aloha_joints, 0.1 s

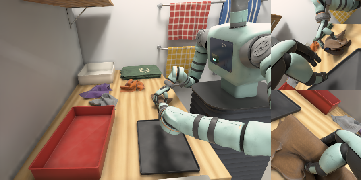R joints 13 12 -37 130 27 -104 77, 381 -38 796, 3 24 -97, 100 4 4, 17, tips 13 21 104, 18 49 105, 4 52 105. L joints 39 67 -49 109 145 -46 -68, 411 131 843, 3 -50 -86, -4 86 -50, 24, tips 12 -21 104, 18 -58 105, 4 -58 105. Torso joints 209. Base. Camera 551 714 1258, -4 -90 -43, -100 7 -5
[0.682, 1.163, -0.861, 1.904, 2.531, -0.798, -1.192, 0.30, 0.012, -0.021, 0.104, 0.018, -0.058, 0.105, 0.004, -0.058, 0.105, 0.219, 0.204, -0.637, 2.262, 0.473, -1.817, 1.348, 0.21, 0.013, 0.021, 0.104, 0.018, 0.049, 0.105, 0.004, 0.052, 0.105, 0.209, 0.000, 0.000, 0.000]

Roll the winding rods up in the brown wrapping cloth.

[0.682, 1.163, -0.861, 1.904, 2.531, -0.798, -1.192, 0.30, 0.013, -0.021, 0.104, 0.017, -0.058, 0.105, 0.004, -0.058, 0.105, 0.219, 0.205, -0.638, 2.262, 0.472, -1.816, 1.348, 0.02, 0.014, 0.035, 0.100, 0.017, 0.041, 0.102, 0.004, 0.047, 0.104, 0.209, 0.000, 0.000, 0.000]
